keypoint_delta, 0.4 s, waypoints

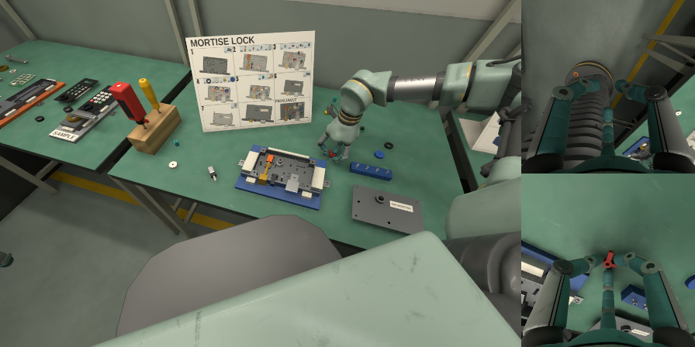R 246 526 448, 0 100 0, 97 0 -24, 21, tips 0 -18 147, 16 9 147, -16 10 146. L -488 371 68, 0 100 0, -59 0 81, 41, tips 0 21 147, 18 -11 147, -37 -22 146. Base. Camera 540, 0 82 57, 100 0 0

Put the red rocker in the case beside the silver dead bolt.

R500500500509500497490500502t500505500i496497500m504497500 L500500501503500495498500503t500500500i501500500m500500500 B500500500
